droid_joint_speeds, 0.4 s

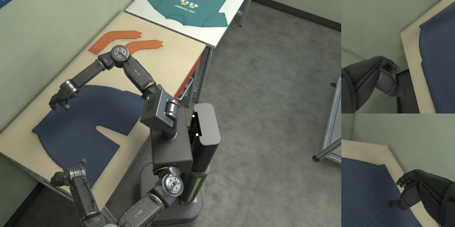R joints 121 55 -123 98 -104 58 -122, 592 -302 952, -1 0 -100, 98 -17 -1, 48, tips 13 12 105, 18 71 105, 3 74 105, -10 76 102, -24 78 91. L joints 114 42 -109 113 73 -60 62, 531 99 957, 0 0 -100, -96 28 0, 48, tips 13 -12 105, 18 -71 105, 3 -74 105, -10 -76 102, -24 -78 91. Torso joints 620. Base. Camera 152 496 2158, -10 -51 -86, -99 12 5

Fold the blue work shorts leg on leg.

[-0.41, -0.61, 0.07, -0.80, 0.07, -0.11, 0.15, 0.25, 0.000, 0.000, 0.000, 0.000, 0.001, 0.003, 0.000, 0.000, 0.000, 0.000, 0.000, 0.000, 0.000, 0.000, 0.000, -0.12, 0.06, -0.10, 0.21, -0.20, 0.23, -0.08, 0.25, 0.000, 0.000, 0.000, 0.000, -0.001, 0.003, 0.000, 0.000, 0.000, 0.000, 0.000, 0.000, 0.000, 0.000, 0.000, 0.002, 0.000, 0.000, 0.000]
